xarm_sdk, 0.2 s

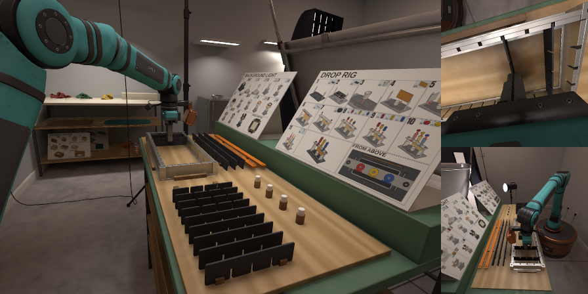R 650 574 51, 1 0 -100, 18 98 0, 2. Camera 314 -360 299, 52 81 -27, 85 -53 5
arm.set_servo_cartesian([650.5, 573.9, 51.1, -179.9, 0.3, 169.9])
arm.set_gripper_position(16)

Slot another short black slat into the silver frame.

arm.set_servo_cartesian([651.1, 573.5, 47.6, -180.0, 0.3, 169.9])
arm.set_gripper_position(0)
